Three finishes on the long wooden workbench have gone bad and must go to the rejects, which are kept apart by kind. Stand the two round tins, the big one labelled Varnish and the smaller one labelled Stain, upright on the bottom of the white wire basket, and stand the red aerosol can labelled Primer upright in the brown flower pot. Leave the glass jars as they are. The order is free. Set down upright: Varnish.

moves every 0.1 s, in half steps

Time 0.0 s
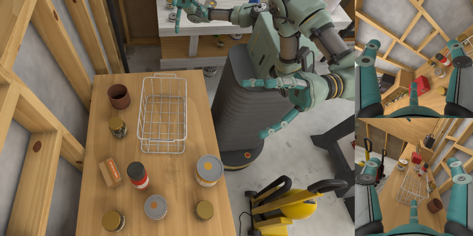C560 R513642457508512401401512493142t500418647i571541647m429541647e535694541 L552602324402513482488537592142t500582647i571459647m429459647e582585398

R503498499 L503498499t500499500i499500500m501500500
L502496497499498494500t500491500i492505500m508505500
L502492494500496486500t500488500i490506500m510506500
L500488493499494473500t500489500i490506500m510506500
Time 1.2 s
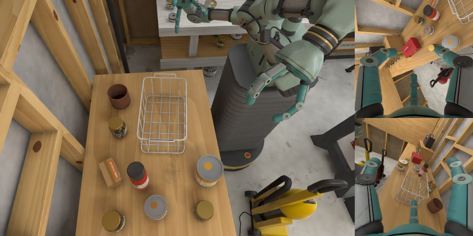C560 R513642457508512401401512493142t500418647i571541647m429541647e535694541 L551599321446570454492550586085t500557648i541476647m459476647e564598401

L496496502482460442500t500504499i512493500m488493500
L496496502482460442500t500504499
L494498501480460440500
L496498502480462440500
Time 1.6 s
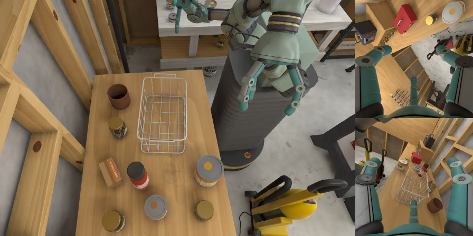C560 R513642457508512401401512493142t500418647i571541647m429541647e535694541 L551599321495576435493565576105t500561647i552470647m448470647e554608402

L497500501479462442500
L497500501479462442500
L497502501480462440500e456564479
L497502501482462442500
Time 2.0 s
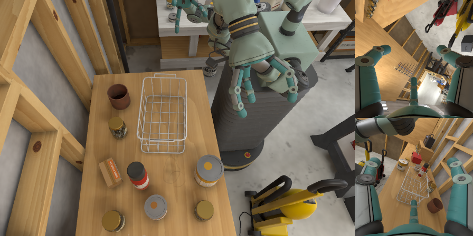C560 R513642457508512401401512493142t500418647i571541647m429541647e535694541 L551599322538561430503575566106t500561647i553469647m447469647e545619399

L500502500485462441500
L500502500485460441500
L501504498486460439500
L500502500487458440500
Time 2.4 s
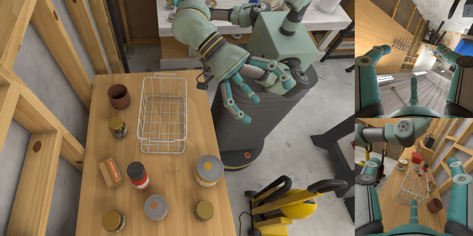C560 R513642457508512401401512493142t500418647i571541647m429541647e535694541 L551599323573532440516578561106t500561647i553469647m447469647e539632393

L501502498489456442500
L501500498491454443500
L503500499492454444500e487564438
L503498499493450447500
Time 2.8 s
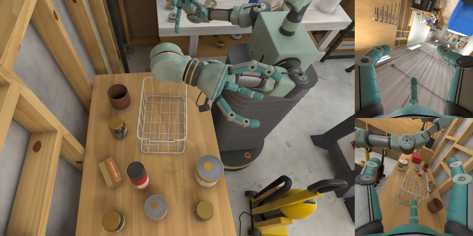C560 R513642457508512401401512493142t500418647i571541647m429541647e535694541 L551598323592503460525574562106t500561647i553469647m447469647e535644382

L503496502495448448500
L503496502497444452500
L504494505497444454500
L504494505497440459500
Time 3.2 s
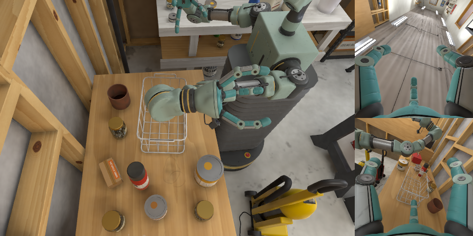C560 R513642457508512401401512493142t500418647i571541647m429541647e535694541 L551596325596471493525567569106t500561647i553469647m447469647e535655368

L504492508494438462500
L503490509494436467500
L502488511494434469500e531528419
L500488514493432476500
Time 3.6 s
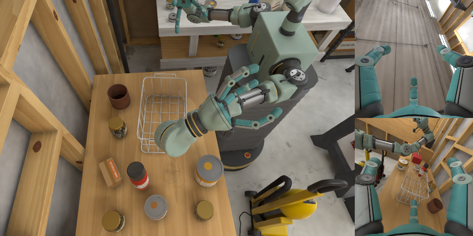C560 R513642457508513401401512493142t500418647i571541647m429541647e535694541 L550594328579450536508566575106t500561647i553469647m447469647e540662353

L500490517492430480500
L498490518489430485500
L496490519485430490500
L494490520482430495500
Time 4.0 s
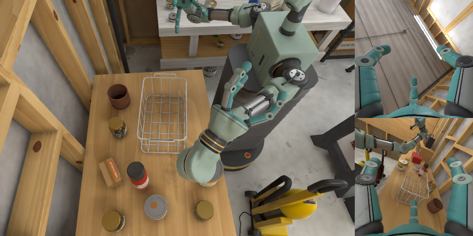C560 R513642457508513401401512493142t500418647i571541647m429541647e535694541 L547593332550448569482571567106t500561647i553469647m447469647e548665339

L493492522479430498500
L490494522476430503500
L489496524474432506500e551490447
L485500521469436510500e549480453
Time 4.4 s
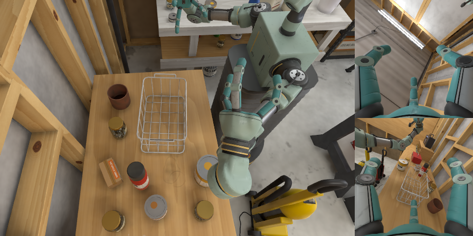C560 R513642457508513401401512493142t500418647i571541647m429541647e535694541 L544592335520459589458578546106t500561647i553469647m447469647e558665327

L484502520467438513500e550480455
L479504520462442517500e554476457
L479508517459444521500e552480463
L477514516456448521500
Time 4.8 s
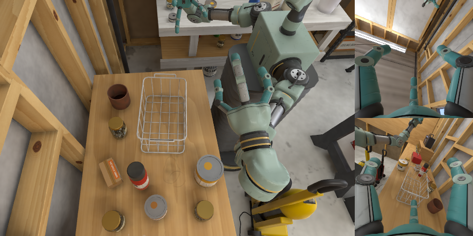C560 R513642456508512401401512493142t500418647i571541647m429541647e535694541 L538595339483484597437578502106t500561647i553469647m447469647e568660319

L475518515454452522500
L471518514448456523500
L469520513445460523500
L470524511443466524500
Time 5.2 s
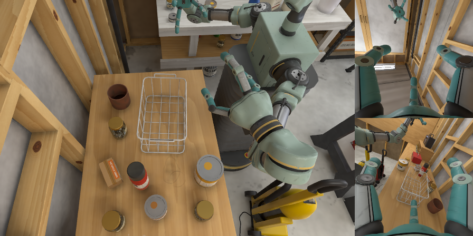C560 R513642456508513401401512493142t500418647i571541647m429541647e535694541 L532600340457511590432561460106t500561647i553469647m447469647e576656314

L470526509441472523500
L468528507439476521500
L467530506438480520500
L467532506434486518500
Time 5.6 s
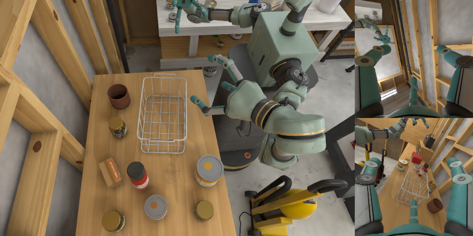C560 R513642456508513401401512493142t500418647i571541647m429541647e535694541 L525606341443533575433535434106t500561647i553469647m447469647e582650312

L468532505433490517500
L469532503432494514500
L467532502431498513500
L467534499432502511500
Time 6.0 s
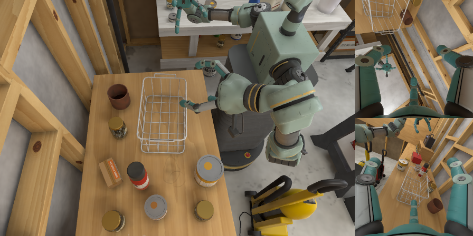C560 R513642457508513401401512493142t500418647i571541647m429541647e535694541 L519613340436556553434496425106t500561647i553469647m447469647e585644312

L468534497431506509500
L468536493433508505500
L468536490433512503500
L467538487434514501500
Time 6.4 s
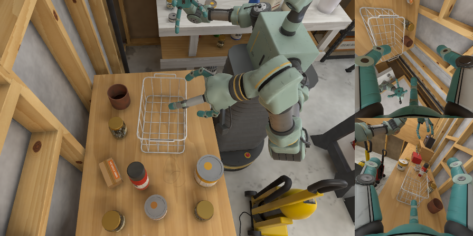C560 R513642457508513401401512493142t500418647i571541647m429541647e535694541 L512621338436571529431463437106t500561647i553469647m447469647e585639313

L467538485433518498500
L466540482435520496500
L466540479436522495500e482494512
L465544476438524494500
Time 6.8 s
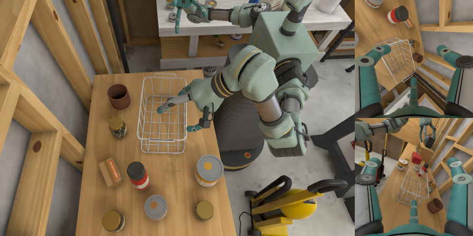C560 R513642457508513401401512493142t500418647i571541647m429541647e535694541 L505629333439579504424444467106t500561647i553469647m447469647e584636315

L462548474440526493500
L459554472444528490500
L457558471445530489500
L458562469449532489500
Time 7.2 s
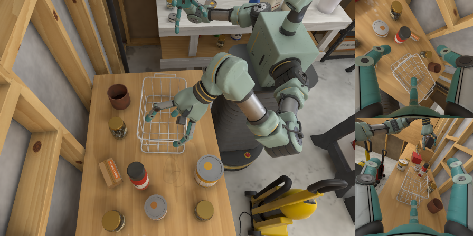C560 R513642457508513401401512493142t500418647i571541647m429541647e535694541 L498639327443581485418443503106t500561647i553469647m447469647e581637316

L458564469452532489500
L461564468458530491500
L463562470462528491500
L467558470468524493500
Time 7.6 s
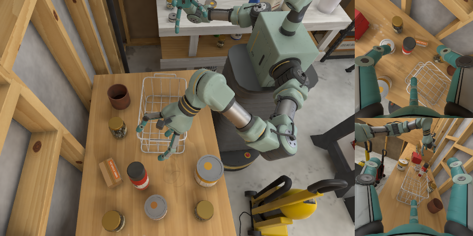C560 R513642457508513401401512493142t500418647i571541647m429541647e535694541 L489653320444578473419456537106t500561647i553469647m447469647e579642315

L472554474473522494500
L477550477479518495500
L482542480482516498500
L487534484487512498500
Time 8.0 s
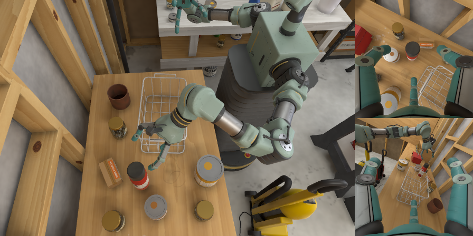C560 R513642457508513401401512493142t500418647i571541647m429541647e535694541 L484663315443576469423464552106t500561647i553469647m447469647e578647314

L492526487489510498500
L496516492492506497500
L499506497496504499500
hold
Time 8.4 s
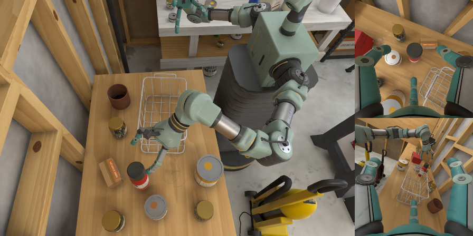C560 R513642457508513401401512493142t500418647i571541647m429541647e535694541 L483666313443576467424468557106t500561647i553469647m447469647e578650314

hold
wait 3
L504494505
hold
hold
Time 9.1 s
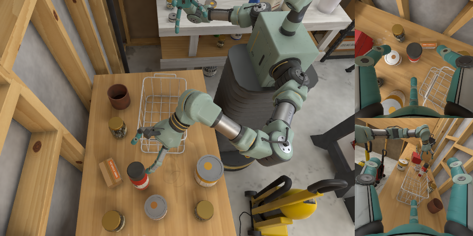C560 R513642457508513401401512493142t500418647i571541647m429541647e535694541 L483666314443575468425467557106t500561647i553469647m447469647e579650314

hold
L488508497t500495500i498501500m502501500
L472522488i497502500m503502500
L460536485
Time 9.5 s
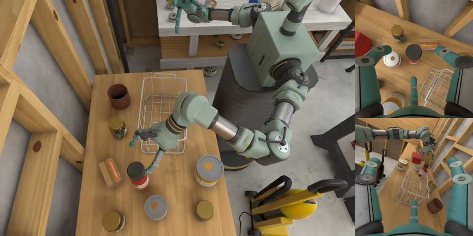C560 R514642457508513401401512493142t500418647i571541647m429541647e535694541 L480669312443576468424467557101t500557647i551470647m449470647e577650314

L461544486t500501500i500500499m500500499
L474552492t500493500i490506500m510506500
L489556495t500501500i498501500m502501500
L499558497t500493500i489506500m511506500
